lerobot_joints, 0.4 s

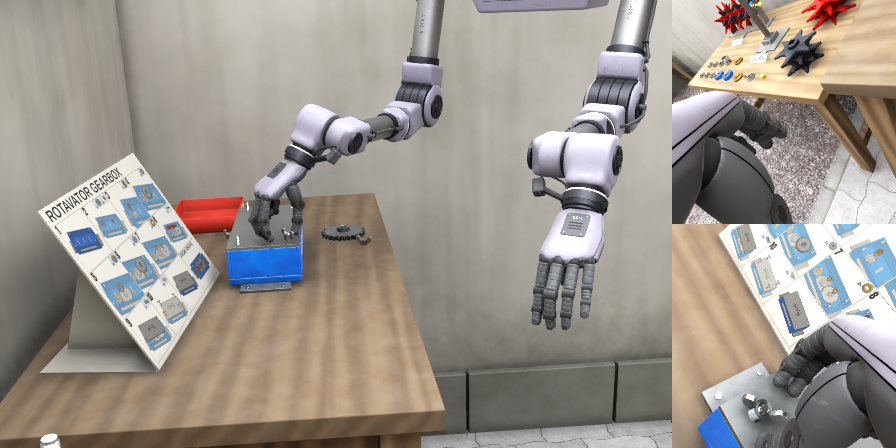R joints 3 4 89 -14 -60 31, 496 -343 922, -1 0 -100, 89 -45 -1, 41, tips 15 18 125, 23 74 125, 5 74 125, -11 40 66, -27 38 59. L joints 19 -3 71 -4 -53 1, 595 243 916, 0 0 -100, -100 0 0, 96, tips 15 12 123, 26 -105 124, 5 -106 125, -16 -106 122, -40 -102 103. Torso joints 635. Base. Camera 1624 567 1369, -79 -54 -29, -55 83 -5
{"right_j1.pos": 3.0, "right_j2.pos": 4.2, "right_j3.pos": 89.2, "right_j4.pos": -13.8, "right_j5.pos": -60.0, "right_j6.pos": 31.2, "right_grip.pos": 43, "right_thumb_x.pos": 15.1, "right_thumb_y.pos": 18.1, "right_thumb_z.pos": 124.5, "right_index_x.pos": 23.0, "right_index_y.pos": 74.3, "right_index_z.pos": 125.3, "right_middle_x.pos": 5.0, "right_middle_y.pos": 74.2, "right_middle_z.pos": 124.9, "right_ring_x.pos": -11.3, "right_ring_y.pos": 40.1, "right_ring_z.pos": 65.9, "right_little_x.pos": -27.1, "right_little_y.pos": 37.8, "right_little_z.pos": 59.5, "left_j1.pos": 19.1, "left_j2.pos": -3.3, "left_j3.pos": 70.5, "left_j4.pos": -4.0, "left_j5.pos": -52.6, "left_j6.pos": 1.3, "left_grip.pos": 100, "left_thumb_x.pos": 15.0, "left_thumb_y.pos": 12.0, "left_thumb_z.pos": 123.1, "left_index_x.pos": 25.9, "left_index_y.pos": -105.4, "left_index_z.pos": 124.4, "left_middle_x.pos": 5.0, "left_middle_y.pos": -106.2, "left_middle_z.pos": 125.3, "left_ring_x.pos": -16.1, "left_ring_y.pos": -106.3, "left_ring_z.pos": 121.7, "left_little_x.pos": -39.7, "left_little_y.pos": -102.0, "left_little_z.pos": 103.2, "t1.pos": 634.8, "forward.pos": 0.0, "left.pos": 0.0, "turn_left.pos": 0.0}

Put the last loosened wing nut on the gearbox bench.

{"right_j1.pos": 3.0, "right_j2.pos": 1.4, "right_j3.pos": 89.4, "right_j4.pos": -16.6, "right_j5.pos": -60.0, "right_j6.pos": 31.2, "right_grip.pos": 41, "right_thumb_x.pos": 15.0, "right_thumb_y.pos": 19.5, "right_thumb_z.pos": 123.8, "right_index_x.pos": 22.8, "right_index_y.pos": 74.5, "right_index_z.pos": 125.5, "right_middle_x.pos": 5.0, "right_middle_y.pos": 73.5, "right_middle_z.pos": 125.0, "right_ring_x.pos": -11.4, "right_ring_y.pos": 40.0, "right_ring_z.pos": 65.4, "right_little_x.pos": -27.1, "right_little_y.pos": 37.8, "right_little_z.pos": 58.9, "left_j1.pos": 19.2, "left_j2.pos": -3.3, "left_j3.pos": 70.5, "left_j4.pos": -4.0, "left_j5.pos": -52.6, "left_j6.pos": 1.3, "left_grip.pos": 100, "left_thumb_x.pos": 15.0, "left_thumb_y.pos": 11.9, "left_thumb_z.pos": 123.1, "left_index_x.pos": 25.9, "left_index_y.pos": -105.4, "left_index_z.pos": 124.4, "left_middle_x.pos": 5.0, "left_middle_y.pos": -106.2, "left_middle_z.pos": 125.3, "left_ring_x.pos": -16.1, "left_ring_y.pos": -106.3, "left_ring_z.pos": 121.7, "left_little_x.pos": -39.7, "left_little_y.pos": -102.0, "left_little_z.pos": 103.2, "t1.pos": 634.8, "forward.pos": 0.0, "left.pos": 0.1, "turn_left.pos": 0.0}
